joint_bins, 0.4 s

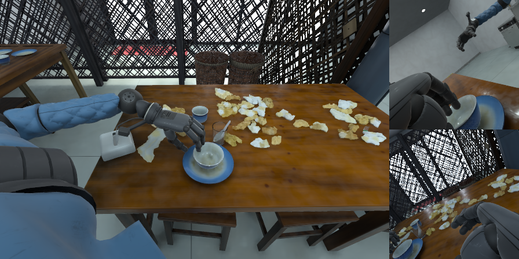R joints 74 69 -64 120 122 -30 27, 503 -133 169, -31 85 -43, 94 34 1, 80, tips 16 -2 124, 28 94 125, 6 95 125, -17 95 121. L joints -28 71 34 124 126 -44 -61, 436 307 75, 22 -42 -88, -45 76 -47, 32, tips 17 -23 123, 26 -71 125, 6 -71 124, -15 -71 121. Torso joints 174. Camera 198 59 459, 53 52 -67, 70 -71 0

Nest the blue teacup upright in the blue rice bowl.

128 128 128 128 128 128 128 212 128 128 128 128 128 128 128 128 128 128 128 128 132 150 148 97 116 106 153 177 128 144 128 130 112 129 128 112 128 127 114 128 128
